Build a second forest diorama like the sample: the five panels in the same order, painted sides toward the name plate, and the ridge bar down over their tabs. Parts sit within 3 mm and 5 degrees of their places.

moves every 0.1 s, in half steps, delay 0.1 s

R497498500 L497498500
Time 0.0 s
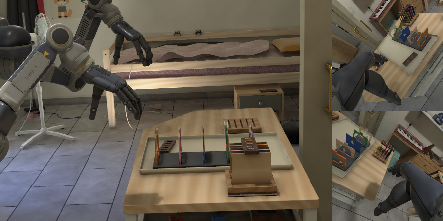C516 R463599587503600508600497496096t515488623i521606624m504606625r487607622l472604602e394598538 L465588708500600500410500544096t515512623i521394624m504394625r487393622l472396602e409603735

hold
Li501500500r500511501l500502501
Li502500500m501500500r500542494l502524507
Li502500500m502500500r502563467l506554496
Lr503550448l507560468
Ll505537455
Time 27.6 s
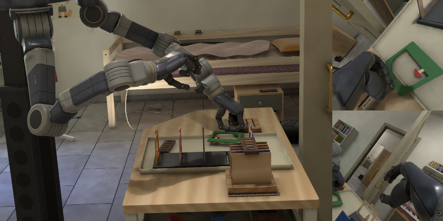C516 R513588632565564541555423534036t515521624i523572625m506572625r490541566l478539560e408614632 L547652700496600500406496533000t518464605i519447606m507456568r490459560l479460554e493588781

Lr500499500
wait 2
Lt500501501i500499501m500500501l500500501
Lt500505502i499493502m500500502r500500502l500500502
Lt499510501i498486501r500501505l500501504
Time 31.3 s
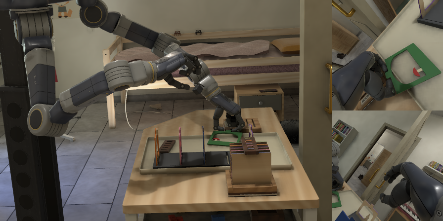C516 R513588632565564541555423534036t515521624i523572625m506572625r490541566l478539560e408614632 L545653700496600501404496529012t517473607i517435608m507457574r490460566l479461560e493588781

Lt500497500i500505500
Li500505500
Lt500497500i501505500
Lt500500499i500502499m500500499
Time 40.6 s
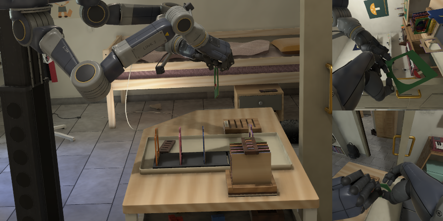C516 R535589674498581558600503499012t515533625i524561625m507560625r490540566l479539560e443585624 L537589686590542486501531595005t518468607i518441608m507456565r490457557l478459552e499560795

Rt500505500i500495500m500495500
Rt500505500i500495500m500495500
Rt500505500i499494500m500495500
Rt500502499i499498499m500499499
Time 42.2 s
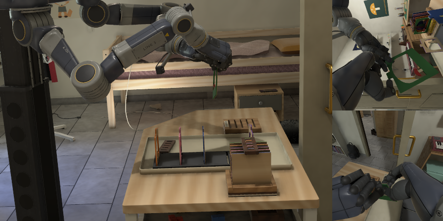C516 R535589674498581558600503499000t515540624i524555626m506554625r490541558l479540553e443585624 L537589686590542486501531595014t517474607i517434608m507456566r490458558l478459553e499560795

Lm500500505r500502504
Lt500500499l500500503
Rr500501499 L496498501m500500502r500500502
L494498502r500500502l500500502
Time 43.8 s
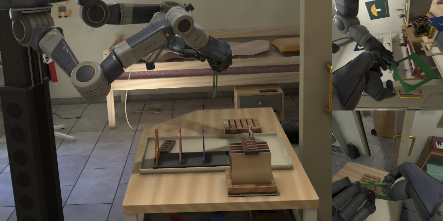C516 R535589674498581558600503499000t515540624i524555626m506554625r490542556l478541551e443585624 L529585687590542486501531595016t517475606i517432607m507457574r490460566l478461560e499559796

L497498500
hold
hold
R501508512502500499500 L506500523498498504500e492496522
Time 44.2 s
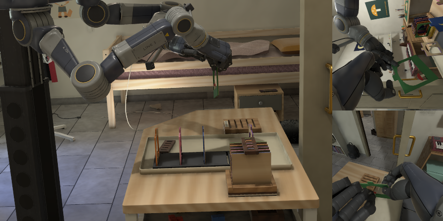C516 R535589674498581558600503499000t514539625i524554625m507555625r490543556l478541551e443585624 L528585687590542486501531595016t517475606i517432607m507457574r490460566l478461560e499559796

R507518525504500499500 L516500549492496509500e479496555
R515532539510500500500 L523500568484494515500
R522546547517502499500e503528526 L528502577479490522500
R527558557524502499500e502536534 L530502580476488524500
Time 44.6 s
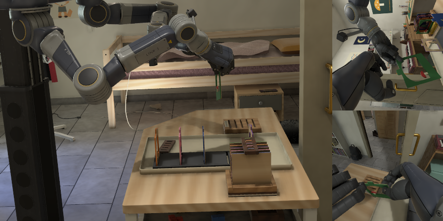C516 R538595680499578563600502499000t514539625i524554625m507555625r490543556l478541551e444588627 L533586698586549485494538592016t517475606i517432607m507457574r490460566l478461560e495559806

R530568563528502496500 L530502580475490523500
R532574566529504495500 L530504580473490521500
R531574565529504498500 L529502582473488521500
R526570559526502497500 L529502579474490518500
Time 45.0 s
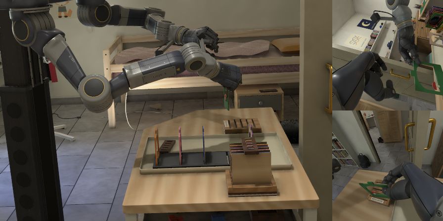C516 R546612697501561580600501498000t514539625i524554625m507555625r490543556l478541551e444599640 L540587719577561481476555580016t517475606i517432607m507457574r490460566l478461560e477567827

R523564548520502497500 L526504571477490513500
R513552533 L520504558485494510500
R506536518t502508497i499497499m499495498 L513502543494498505500
R501518507502502499500 L507500522498498501500
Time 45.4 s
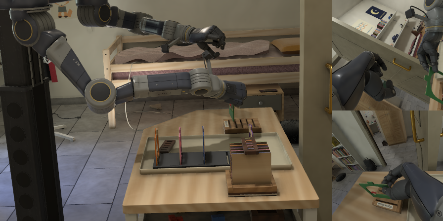C516 R550623705502553585600500498000t514539625i524554625m507555625r490543556l478541551e446602647 L545588731573564476468562571016t517475606i517432607m507457574r490460566l478461560e467570833

hold
hold
L496498498
hold
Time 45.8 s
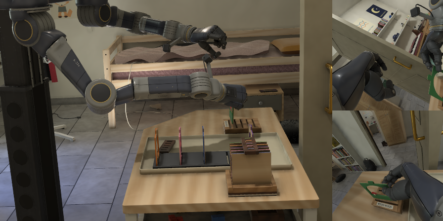C516 R550624706503553585600500497000t515539624i524554625m506554625r490543556l478541551e446602649 L546588733573565476467563571016t517475606i517432607m507457574r490460566l478461560e465570834

hold
hold
R498496497
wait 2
R497498500
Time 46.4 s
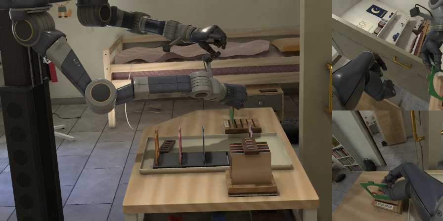C516 R550624706503553585600500497000t515539624i524554625m506554625r490543556l478541551e446602649 L546588733573565476467563571016t517475606i517432607m507457574r490460566l478461560e465570834

hold
R493502498503502498500
R485508494509504495500
R481510492511504494500
R481510492511504494500
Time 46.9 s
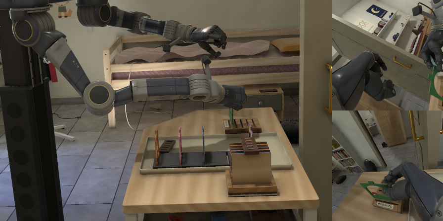C516 R549625705506549587600498495000t515539624i524554625m506554625r490543556l478541551e442606649 L546588733573565476467563571016t517475606i517432607m507457574r490460566l478461560e465570834

R485510494509504495500
R492514496t500508497m500497498
R496514495
R498510491
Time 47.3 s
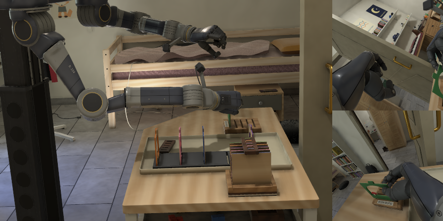C516 R547628704509545589600496492000t514539624i524554625m506554625r490543556l478541551e439609650 L546588733573565476467563571016t517475606i517432607m507457574r490460566l478461560e465570834

R498502494494500499500
R495498504484500500500e504490486
R496500511483500501500
R497504512487500500500
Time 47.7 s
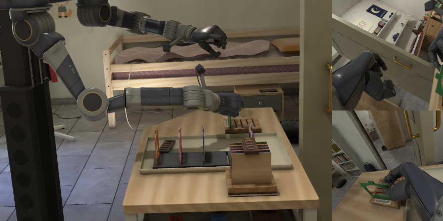C516 R547629704509551586600495493000t514539624i524554625m506554625r490543556l478541551e439607648 L546588733573565476467563571016t517475606i517432607m507457574r490460566l478461560e465570834

R499504511
R498500504497500500500
hold
hold
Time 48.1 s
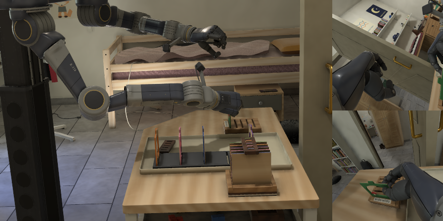C516 R547631706509555583600495493000t514539624i524554625m506554625r490543556l478541551e440607649 L546588733573565476467563571016t517475606i517432607m507457574r490460566l478461560e465570834

hold
Lt500500502i500499503m499500501
R497498500 Lt501506509i500491511m499499512
Lt500518517i501478517m498485535
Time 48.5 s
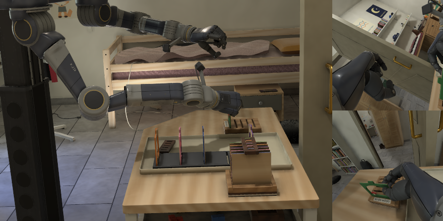C516 R547630706509555583600495493000t514539624i524554625m506554625r490543556l478541551e440607648 L546588733573565476467563571017t517475607i517430610m506457575r490460566l478461560e465570834

Lt500529515i504469513m499463546
Lt498529507i506478505m501443535
Lm502454515
Lt498509499i503496499m502473502
